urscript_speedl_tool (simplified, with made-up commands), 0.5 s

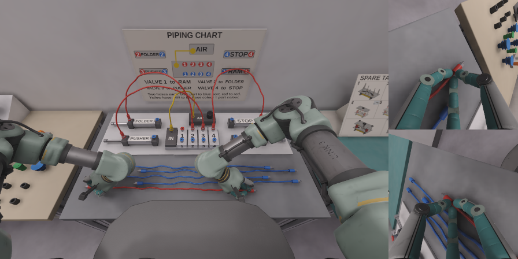R 200 651 233, 66 75 -8, -74 67 9, 6, tips 0 -13 146, 9 4 149, -10 4 148. L -393 651 248, -67 74 2, -74 -67 2, 6, tips 0 13 147, 10 -4 148, -8 -4 149. Base. Head 0 50. Camera 670, 0 77 64, 100 0 0

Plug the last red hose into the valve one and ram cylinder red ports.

right: speedl(in_tool([-0.001, -0.051, -0.086, -0.25, 0.00, 0.00]), a=5)
right: rq_move(255)
right: set_thumb([0.000, 0.013, -0.006])
right: set_index([-0.017, -0.009, -0.010])
right: set_middle([0.011, -0.007, -0.010])
left: speedl(in_tool([-0.001, 0.052, -0.084, 0.25, -0.01, 0.00]), a=5)
left: rq_move(255)
left: set_thumb([0.000, -0.013, -0.003])
left: set_index([-0.015, 0.008, -0.008])
left: set_middle([0.012, 0.007, -0.009])
set_base([0.000, 0.000, 0.000])
set_head([0.00, 0.00])
